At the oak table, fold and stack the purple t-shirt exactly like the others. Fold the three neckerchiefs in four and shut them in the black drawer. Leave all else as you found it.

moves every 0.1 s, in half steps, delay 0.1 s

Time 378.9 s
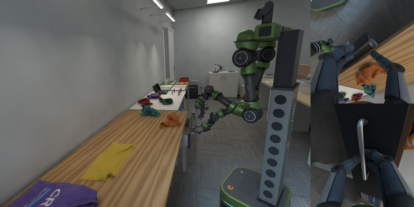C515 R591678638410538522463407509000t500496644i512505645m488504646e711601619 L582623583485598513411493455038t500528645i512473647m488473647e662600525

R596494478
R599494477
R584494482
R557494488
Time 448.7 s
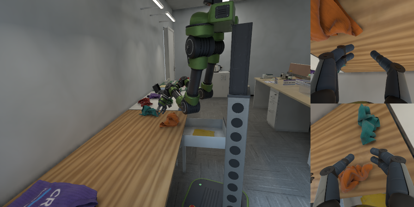C515 R531601681436576510543525587038t500472646i512527647m488527647e606580611 L508616604476592530434507425038t500528645i512473647m488473647e557578519

L492550505482498484500
L492554505480498483500
R499498497 L493552507480496483500
L494552506480496483500
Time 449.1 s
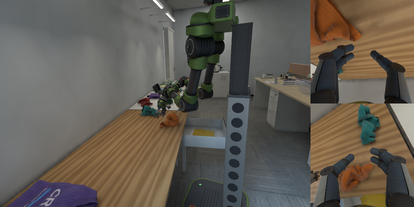C515 R531601681436576510543525587038t500472646i512527647m488527647e606580611 L506625605484597520436505424038t500528645i512473647m488473647e553575527

L494554506480496483500
L495554504480498483500
L494554506480498483500
L494552506482498484500
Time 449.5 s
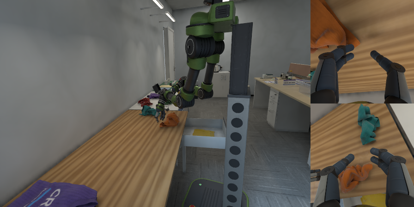C515 R531601680436576510543525587038t500472646i512527647m488527647e606580611 L506634606494600507438502422038t500528645i512473647m488473647e549570536

L495544504487498490500
L502536501494498494500
L504530500
L504528500
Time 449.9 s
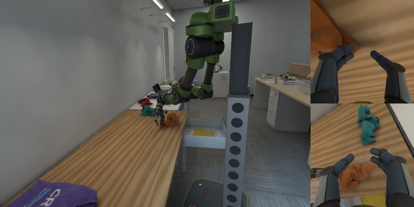C515 R531601681436576510543525587038t500472646i512527647m488527647e606580611 L505642607500600500439500421038t500528645i512473647m488473647e546565543

L504528500
L503526502
L503518502
L503508499
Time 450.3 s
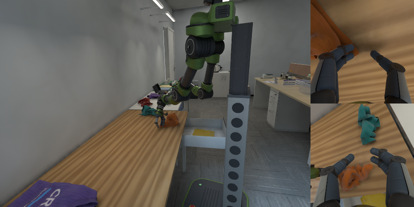C515 R531601680436576510543525587038t500472646i512527647m488527647e606580611 L506647608500600500439500421038t500528645i512473647m488473647e545563545

hold
hold
hold
hold
L499498497
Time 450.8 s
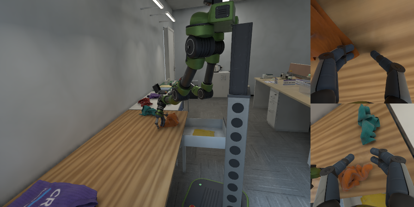C515 R531601680436576510543525587038t500472646i512527647m488527647e606580611 L506648608500600500439500421038t500528645i512473647m488473647e545563545

L499498494
hold
L500498496
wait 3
L501500498
L501502498
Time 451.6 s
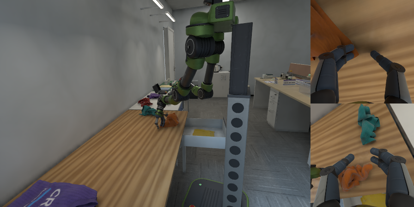C515 R531601680436576510543525587038t500472646i512527647m488527647e606580611 L506648608500600500439500421038t500528645i512473647m488473647e545564545

L501504498
L499504497
L499504497
hold
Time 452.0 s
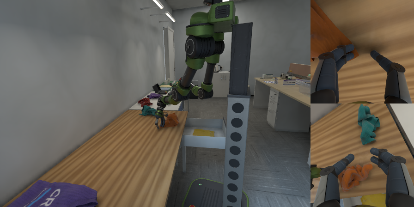C515 R531601680436576510543525587038t500472646i512527647m488527647e606580611 L505649608500600500439500421038t500528645i512473647m488473647e545563545

L502502497
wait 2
L499500494
L494502491
L486502484
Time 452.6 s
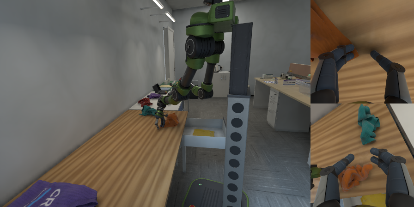C515 R531601680436576510543525587038t500472646i512527647m488527647e606580611 L505649607500600500439500421038t500528645i512473647m488473647e545563545

L482502477
L474502470
L470502465
L467502463
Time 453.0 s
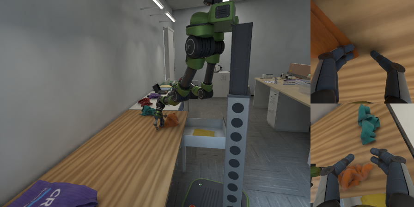C515 R531601680436576510543525587038t500472646i512527647m488527647e606580611 L502649604500600501439501421039t500528645i512472647m488472647e544565542

L467502463i500501500
L467502463m500501500
L469502467
L475502473
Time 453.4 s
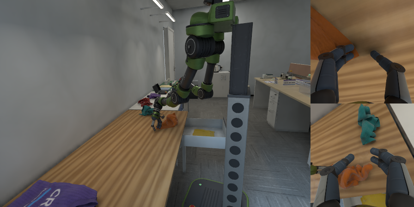C515 R531601680436576510543525587038t500472646i512527647m488527647e606580611 L496649599500600501439501421039t500528645i512472647m488473647e543567538

hold
hold
Li500502500
hold
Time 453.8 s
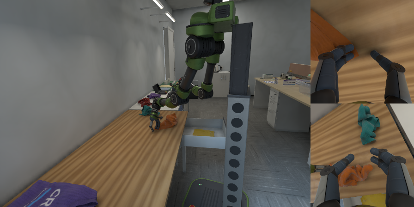C515 R531601681436576510543525587038t500472646i512527647m488527647e606580611 L494649597500600501439501421038t500528645i512473647m488473647e542568536

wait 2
L504490500m500501500
L510482504
L514474508
L515472510i500499500
L514470511
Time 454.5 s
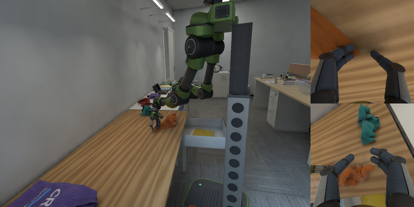C515 R531601680436576510543525587038t500472646i512527647m488527647e606580611 L495647598500600500439500421037t500528645i512474647m488473647e543568536

L514470511m500499500
L510478506
hold
hold
